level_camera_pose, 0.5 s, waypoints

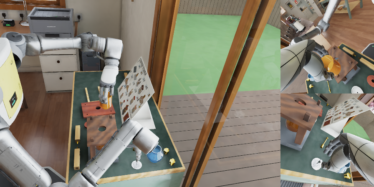R 58 780 640, 0 100 0, 1 0 100, 28, tips 15 28 134, 26 73 135, 7 73 135, -11 43 72. L -111 589 802, -1 100 1, 5 -1 100, 50, tips 13 -16 134, 25 -82 135, 7 -83 136, -11 -47 60. Base. Camera 866, 5 57 82, 100 -9 0
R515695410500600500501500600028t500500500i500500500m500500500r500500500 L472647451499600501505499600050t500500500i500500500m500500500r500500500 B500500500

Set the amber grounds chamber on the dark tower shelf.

Rt500501500r500501500 L470662432500600500505500600035t501478497i499510499m500511497
